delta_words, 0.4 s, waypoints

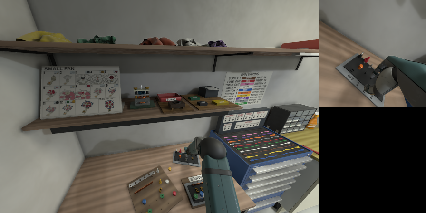R 229 774 691, -2 100 2, 14 -2 99, 13, tips 15 27 124, 15 66 125, 7 43 75. Base. Camera 872, 0 39 92, 100 0 0

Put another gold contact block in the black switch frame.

R left 70 down 9 near 76 ccw 4 tipleft 1 close 1t500500500i500500500m500500500 B500500500
